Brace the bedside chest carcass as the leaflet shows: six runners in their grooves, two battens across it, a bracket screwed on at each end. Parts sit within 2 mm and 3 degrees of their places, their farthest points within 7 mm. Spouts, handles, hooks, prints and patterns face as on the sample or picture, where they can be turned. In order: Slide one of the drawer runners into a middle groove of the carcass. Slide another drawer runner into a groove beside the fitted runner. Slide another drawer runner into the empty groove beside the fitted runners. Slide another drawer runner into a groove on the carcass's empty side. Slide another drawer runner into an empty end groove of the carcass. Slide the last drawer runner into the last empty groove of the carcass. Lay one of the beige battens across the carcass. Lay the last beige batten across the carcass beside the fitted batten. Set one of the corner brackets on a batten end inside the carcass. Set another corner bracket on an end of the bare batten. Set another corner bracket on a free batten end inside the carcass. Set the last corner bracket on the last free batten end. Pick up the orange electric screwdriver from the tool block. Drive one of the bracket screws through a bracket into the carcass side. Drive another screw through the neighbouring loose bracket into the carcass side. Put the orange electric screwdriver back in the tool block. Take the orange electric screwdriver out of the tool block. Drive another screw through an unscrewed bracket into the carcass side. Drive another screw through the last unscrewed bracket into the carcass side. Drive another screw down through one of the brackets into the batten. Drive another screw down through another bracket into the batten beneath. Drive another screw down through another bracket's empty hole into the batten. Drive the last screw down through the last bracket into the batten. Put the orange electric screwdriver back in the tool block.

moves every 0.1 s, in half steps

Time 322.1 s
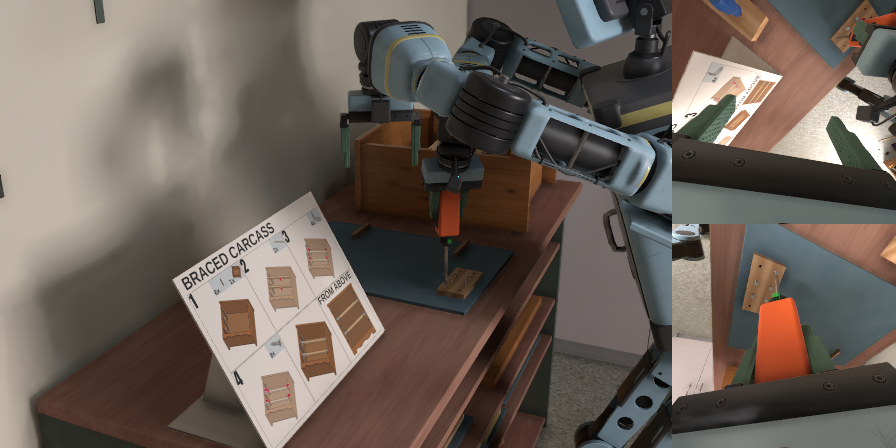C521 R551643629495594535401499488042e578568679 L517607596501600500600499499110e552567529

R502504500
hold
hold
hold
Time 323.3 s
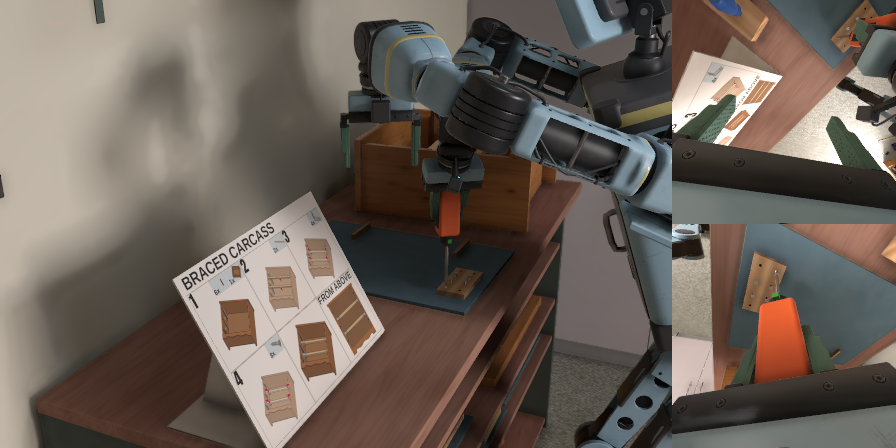C521 R551643629495593535401500488042e578568679 L517608596501600500600499499110e552568529

R500482498
R500468500
R500462500
R500466500
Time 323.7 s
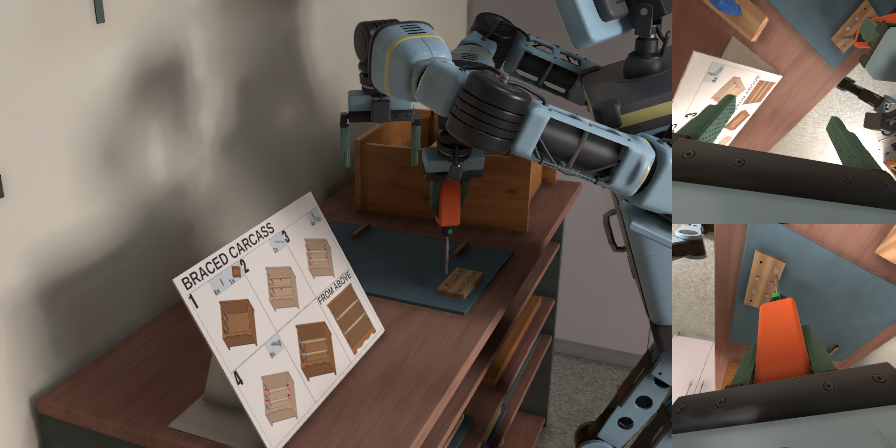C521 R551637629495594535401499488042e579566680 L517607596501600500600499499110e552567529

R500478500
hold
hold
hold
R500502504498500500500
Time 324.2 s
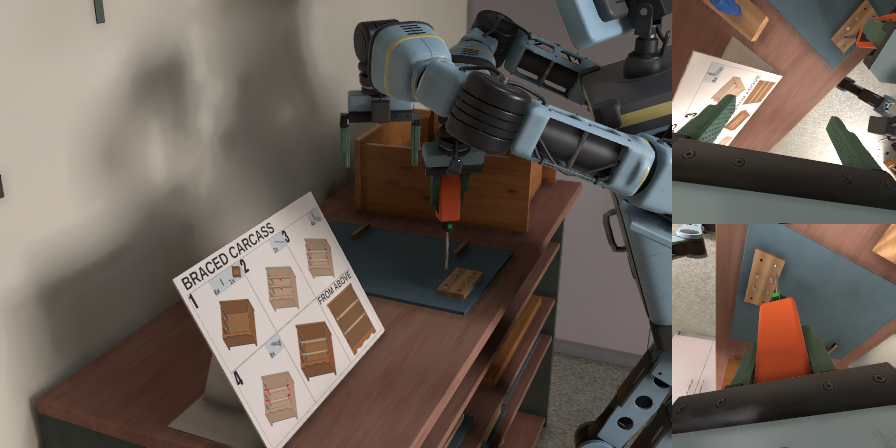C521 R551636629495594535401499488042e579565680 L517607596501600500600499499110e552567529

R503504506494500501500
R505508512490500503500e509498529
R508512517486500505500e514498545
R508516523480500506500
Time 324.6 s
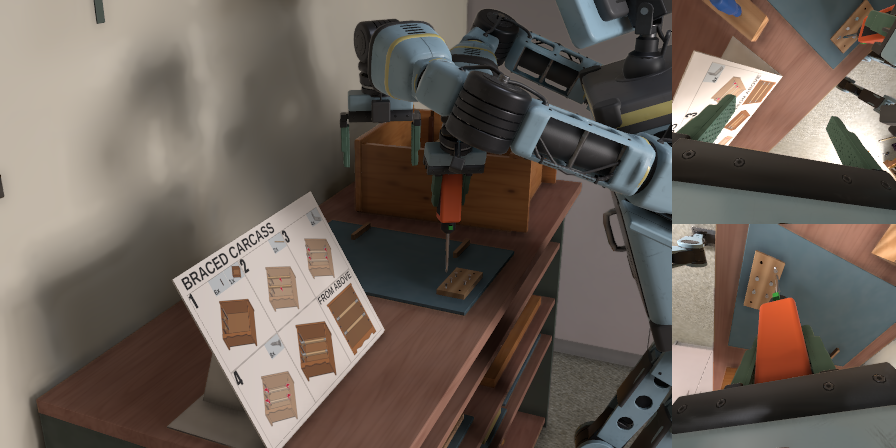C521 R552638632492596526401495488042e581565686 L517607595501600500600499499110e552567529

R508518525478500506500
R508516523482500506500
R508516519486500503500
R505512512490500503500
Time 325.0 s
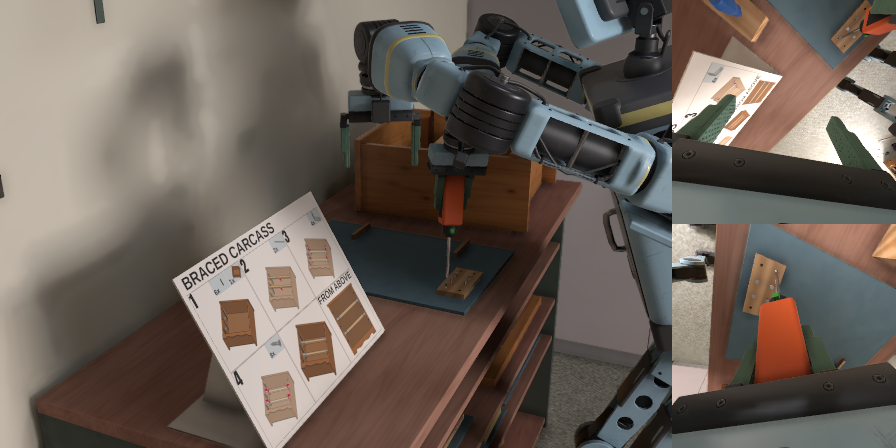C521 R554642637489598514401490489042e585569699 L517607596501600500600499499110e552567529

R503508506494500503500
R502504504
hold
R500498500
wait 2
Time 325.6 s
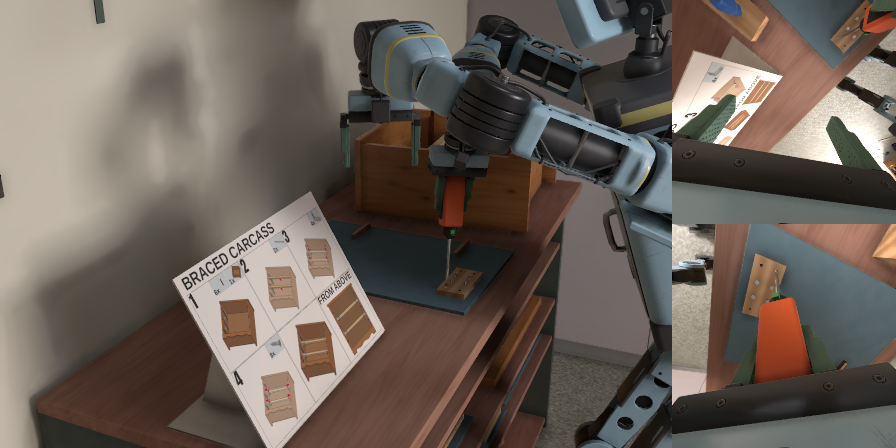C521 R554643638488599512401489489042e586570701 L517607596501600500600499499110e552567529

R500502500
R498508500
hold
R500502500
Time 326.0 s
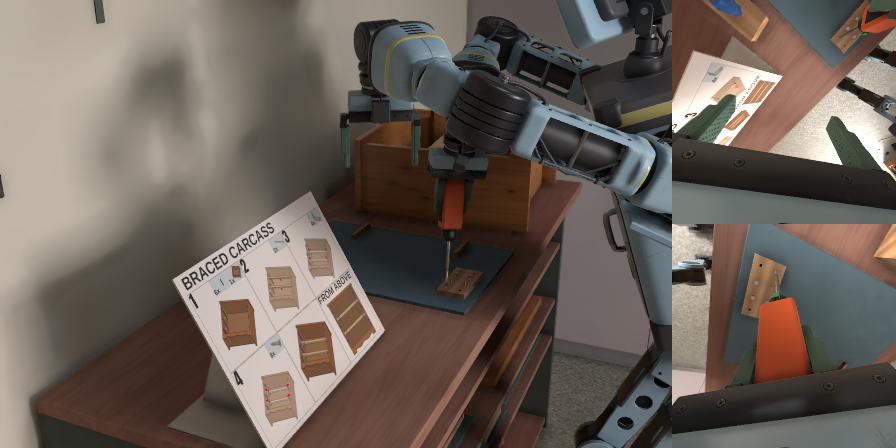C521 R554645638488599512401490489042e585570701 L517607596501600500600499499110e552567529

R500500500
hold
R500500500
hold
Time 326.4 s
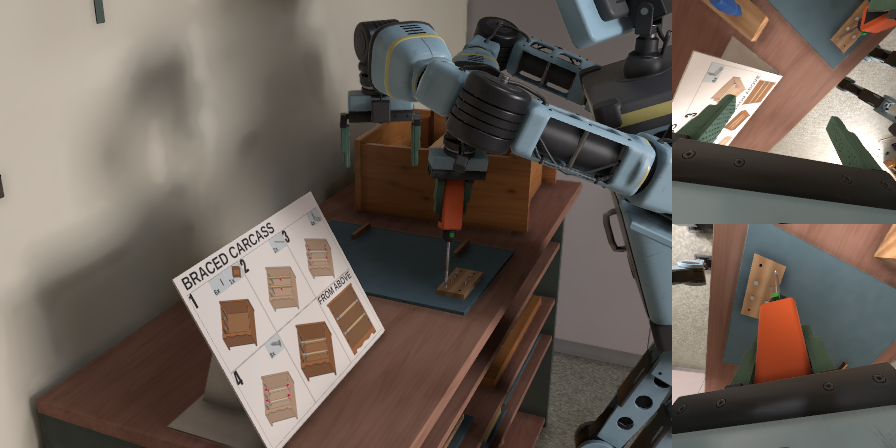C521 R554645638488599512401489489042e585571701 L517607596501600500600499499110e552567529

hold
R502500500
hold
hold
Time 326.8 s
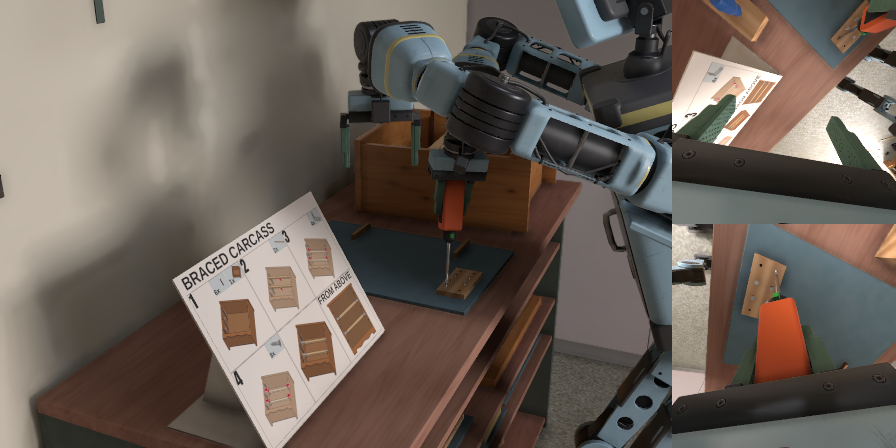C521 R554645638488599512401489489042e585571701 L517607596501600500600499499110e552567529

hold
hold
hold
hold
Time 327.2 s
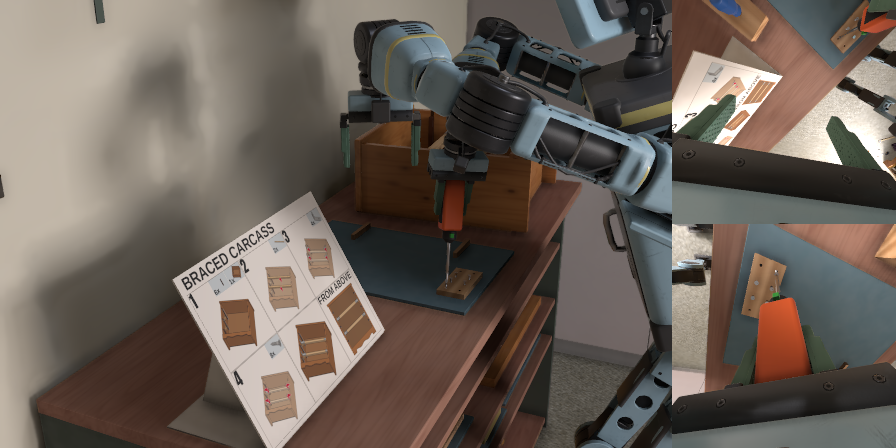C521 R554645638488599512401489489042e585571701 L517607596501600500600499499110e552567529

hold
R500498498
R500500498
hold
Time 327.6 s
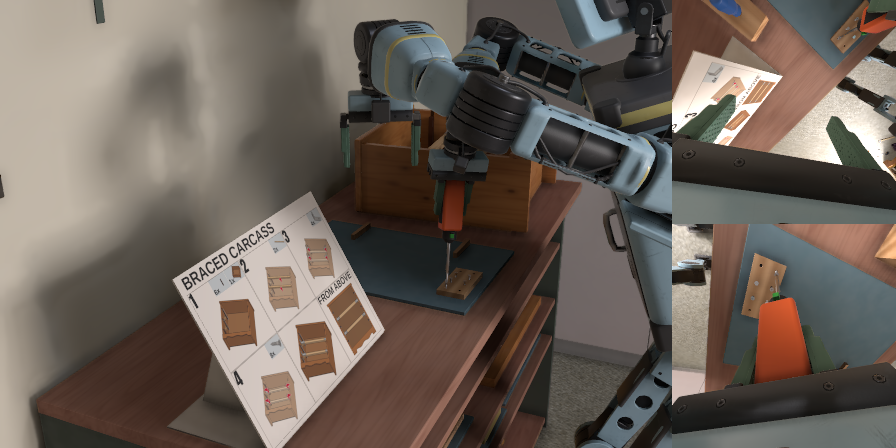C521 R554646638488599512401489489042e585571701 L517607596501600500600499499110e552567529

R500500500
hold
hold
hold
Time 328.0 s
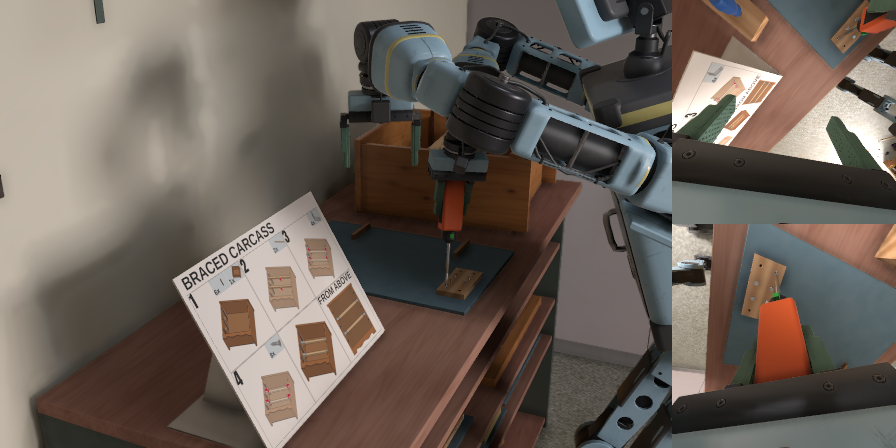C521 R554646638488599512401489489042e585571701 L517607596501600500600499499110e552567529

R500502500
hold
R500504500
hold
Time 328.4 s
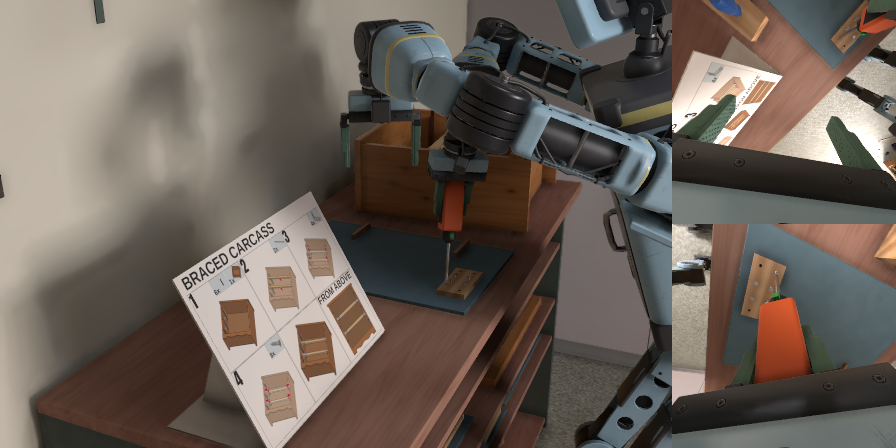C521 R554646638488599512401489489042e585571701 L517607596501600500600499499110e552567529

hold
hold
hold
hold
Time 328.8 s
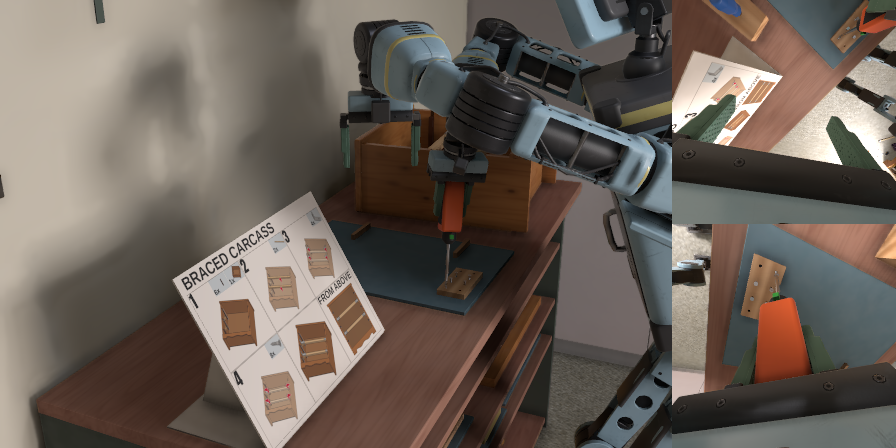C521 R554646638488599512401489489042e585571701 L517608596501600500600499499110e552567529

hold
hold
R500494500
R500488502
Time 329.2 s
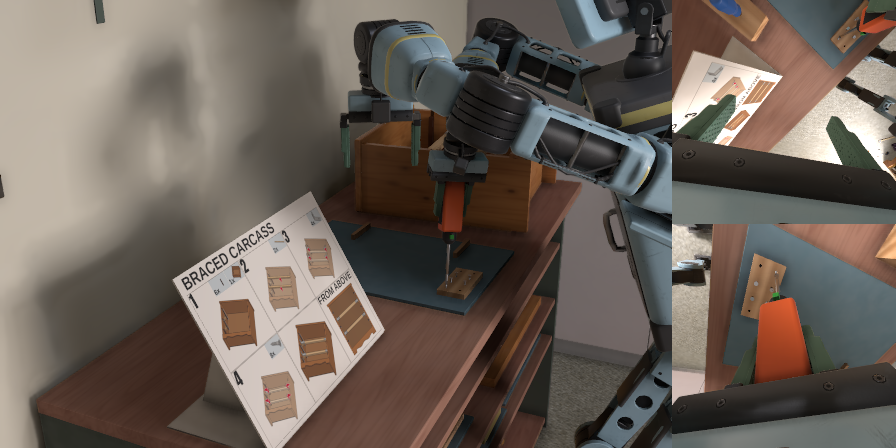C521 R554646638488599512401490489042e585571701 L517607596501600500600499499110e552567529

R500478504
R503470506
R502464504498500500500
R500464502
